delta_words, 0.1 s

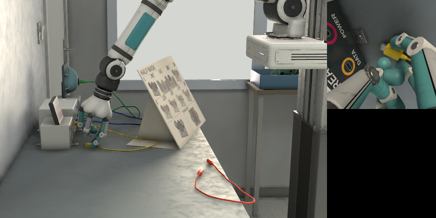R -252 486 1704, -36 93 -4, 39 11 -91, 33, tips 0 31 91, 32 -10 151, 18 26 151, 9 -7 126, 18 3 106. Base. Camera 515, 0 22 98, 100 -1 0

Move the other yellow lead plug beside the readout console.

R right 1 up 7 cw 1 open 3t500497509i494501500m500500500r502492490l503504490 B500500500
